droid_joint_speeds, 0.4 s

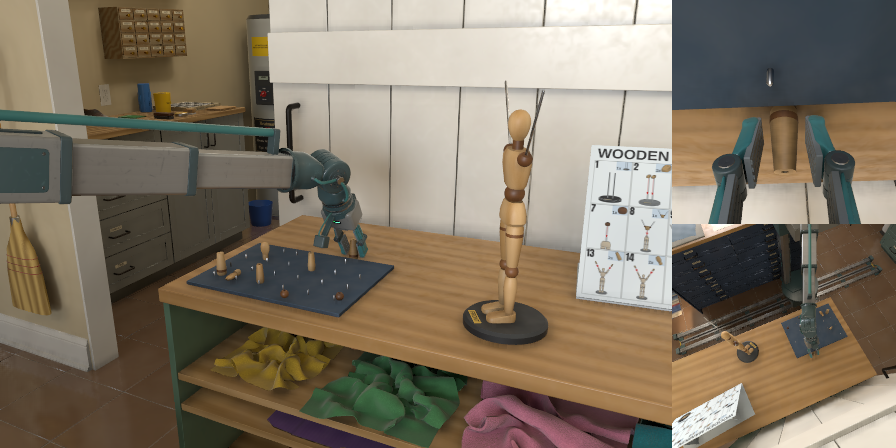R joints 25 81 173 173 15 -54 -30, 886 -333 27, 50 0 -87, 0 100 0, 31. Torso joints 703. Base. Camera -230 -880 474, 84 45 -30, 46 -89 -2

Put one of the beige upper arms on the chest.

[0.00, -0.01, 0.001, 0.001, 0.01, 0.00, -0.01, 0.67, 0.000, 0.000, 0.000, 0.000]
